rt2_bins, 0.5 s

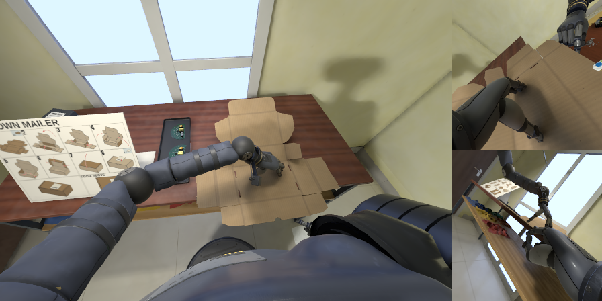R 139 -341 758, 55 38 -75, 61 43 67, 0, tips 33 78 95, 29 110 121, 5 40 64, -10 37 58, -22 37 54. L 354 -254 835, 0 -3 -100, 11 99 -3, 96, tips 15 13 123, 21 -106 124, 4 -105 125, -13 -107 122, -28 -104 102. Base. Head -16 54. Camera 118 -18 1408, 57 -16 -81, -28 -96 0

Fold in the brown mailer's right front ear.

0 147 134 169 129 127 123 255 128 128 128 128 128 128 128 128 128 128 128 128 128 128 128 128 128 124 128 128 128 0 128 127 128 128 128 128 128 127 128 128 128 128 128 128 128 128 128 128 128 128
